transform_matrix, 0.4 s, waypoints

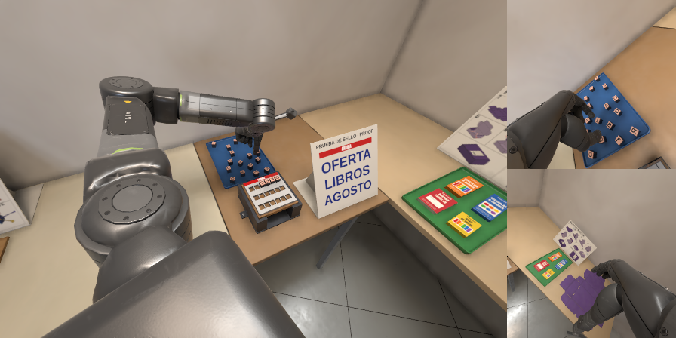R 539 -215 647, 0 0 -100, 100 0 0, 96, tips 15 -12 123, 21 106 124, 4 106 125, -13 107 122, -28 104 102. L 387 519 131, -1 -1 -100, -27 -96 1, 14, tips 15 -27 124, 15 -68 125, 6 -43 73, -10 -41 65, -21 -39 60. Base. Head 52 47. Camera 41 65 624, 42 54 -73, 79 -61 0
right matrix: 0.000 1.000 0.001 0.539 1.000 0.000 -0.002 -0.215 -0.002 0.001 -1.000 0.647; gripper: 0.096; thumb: 0.015 -0.012 0.123; index: 0.021 0.106 0.124; middle: 0.004 0.106 0.125; ring: -0.013 0.107 0.122; little: -0.028 0.104 0.102
left matrix: 0.964 -0.266 -0.009 0.387 -0.266 -0.964 -0.006 0.519 -0.007 0.008 -1.000 0.131; gripper: 0.014; thumb: 0.015 -0.027 0.124; index: 0.015 -0.068 0.125; middle: 0.006 -0.043 0.073; ring: -0.010 -0.041 0.065; little: -0.021 -0.039 0.060
base: 0.000 0.000 0.000
head: 0.912 0.812

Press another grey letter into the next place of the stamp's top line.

right matrix: 0.000 1.000 0.002 0.539 1.000 0.000 -0.001 -0.216 -0.001 0.002 -1.000 0.646
left matrix: 0.937 -0.348 0.001 0.455 -0.348 -0.937 0.004 0.665 0.000 -0.004 -1.000 0.098; middle: 0.006 -0.043 0.074; ring: -0.010 -0.041 0.066
